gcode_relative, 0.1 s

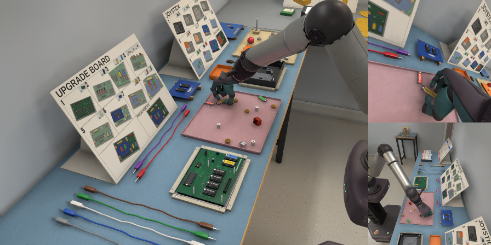R 591 -208 7, 0 0 -100, 87 -49 0, 12, tips 17 28 107, 17 66 108, 7 44 74, -10 40 66, -22 39 60. Base. Camera 276 859 693, 33 -75 -57, -92 -39 -3

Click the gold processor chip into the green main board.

G91 G1 X-0.1 Y0.0 Z-0.7 A0.0 B0.0 C0.0 S11.5
